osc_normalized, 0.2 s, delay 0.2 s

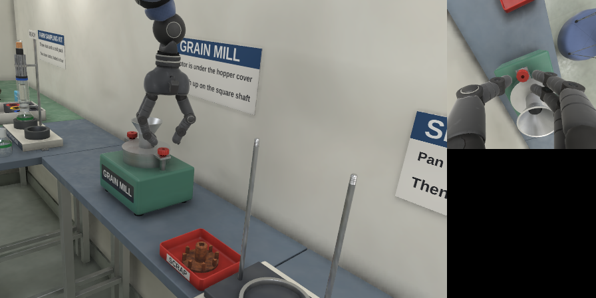R 765 -91 203, 0 0 -100, -92 39 0, 38, tips 0 -30 176, 15 30 178, -15 29 178. Base. Camera 280 -866 482, 63 71 -31, 76 -64 9

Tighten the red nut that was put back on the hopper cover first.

[-0.008, 0.192, 0.143, -0.008, -0.002, 0.157, 0.51, 0.000, 0.000, 0.000, 0.000, 0.000, 0.000, 0.000, 0.000, 0.000, 0.000, 0.000, 0.000]
